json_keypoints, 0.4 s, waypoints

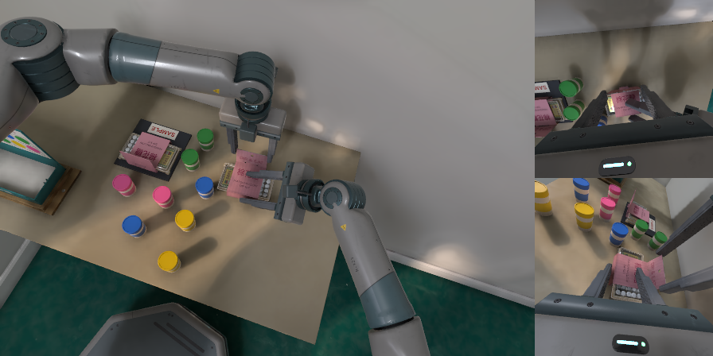R 617 6 829, -10 77 -63, 91 33 26, 56. L 684 43 874, 1 0 -100, 32 -95 1, 79. Base. Camera 356 -167 1566, 38 18 -91, 54 -84 6
{"right": {"points": [628.7, -86.6, 904.2, 582.5, -6.4, 818.9, 651.5, 18.5, 838.9]}, "left": {"points": [683.3, 43.6, 993.5, 699.9, -3.8, 873.8, 668.5, 90.2, 873.3]}, "base": [0.0, 0.0, 0.000]}

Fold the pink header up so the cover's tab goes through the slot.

{"right": {"points": [630.9, -85.6, 901.2, 584.9, -5.9, 815.5, 653.5, 18.4, 834.3]}, "left": {"points": [677.3, 41.1, 995.0, 693.2, -4.9, 875.2, 662.6, 86.6, 874.8]}, "base": [-0.6, 0.0, 0.000]}
